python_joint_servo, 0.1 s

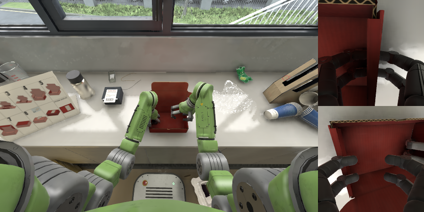R joints -1 -14 54 73 141 146 41, 471 -113 81, 0 32 -95, 1 95 32, 44, tips 19 -30 130, 18 31 130, -18 31 131, -18 -31 131. L joints -19 1 27 80 127 138 58, 470 62 6, 0 1 -100, -2 100 1, 8, tips 17 12 128, 18 -12 127, -18 -12 128, -18 12 128. Torso joints 714. Base. Head 1 56. Camera 100 1 749, 56 1 -83, 2 -100 0
right.servo_j([-0.013, -0.239, 0.942, 1.277, 2.469, 2.545, 0.711])
right.gripper.move(0.044)
right.move_thumb(0.019, -0.030, 0.130)
right.move_index(0.018, 0.031, 0.130)
right.move_middle(-0.018, 0.031, 0.131)
right.move_ring(-0.018, -0.031, 0.131)
left.servo_j([-0.339, 0.013, 0.468, 1.395, 2.221, 2.401, 1.011])
left.gripper.move(0.008)
left.move_thumb(0.017, 0.012, 0.128)
left.move_index(0.018, -0.012, 0.127)
left.move_middle(-0.018, -0.012, 0.128)
left.move_ring(-0.018, 0.012, 0.128)
torso.move(0.714)
base.move(0.000, 0.000, 0.000)
head.move(0.017, 0.979)

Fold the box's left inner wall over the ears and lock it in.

right.servo_j([0.002, -0.235, 0.902, 1.293, 2.525, 2.507, 0.726])
right.gripper.move(0.047)
right.move_thumb(0.018, -0.032, 0.132)
left.servo_j([-0.337, -0.012, 0.571, 1.387, 2.118, 2.543, 0.902])
left.gripper.move(0.011)
left.move_thumb(0.018, 0.015, 0.128)
left.move_index(0.018, -0.015, 0.127)
left.move_middle(-0.018, -0.015, 0.128)
left.move_ring(-0.018, 0.014, 0.128)
